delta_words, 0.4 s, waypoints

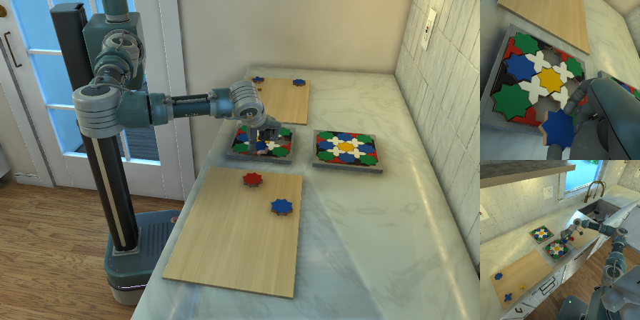R 48 560 865, 0 100 0, 50 0 87, 26, tips 17 19 107, 16 75 107, 7 45 63, -10 43 56, -22 42 51. Base. Camera 610, -1 57 82, 100 1 0

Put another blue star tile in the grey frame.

R right 8 down 18 away 36 cw 2 close 15t500506498i501494498m500500500r500499501l501499500 B500500500
